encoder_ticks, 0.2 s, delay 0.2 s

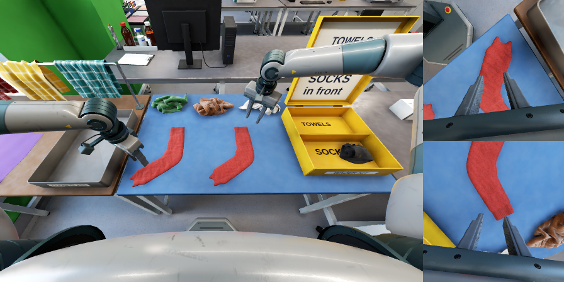R joints 103 38 -112 109 -92 72 -73, 603 -197 175, 12 -1 -99, 59 81 6, 44. L joints 93 64 -108 139 -100 79 -133, 403 296 129, 0 0 -100, 48 88 0, 44. Torso joints 739. Base. Head 0 54. Camera 127 -1 654, 58 0 -81, 0 -100 0
3224,2485,775,3293,1006,2868,1215,44,3109,2774,825,3629,907,2948,538,44,739,0,0,2048,2048,2666

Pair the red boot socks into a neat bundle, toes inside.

3191,2315,790,3209,994,2858,1197,44,3099,2796,813,3633,888,2941,446,44,739,0,0,2048,2049,2666
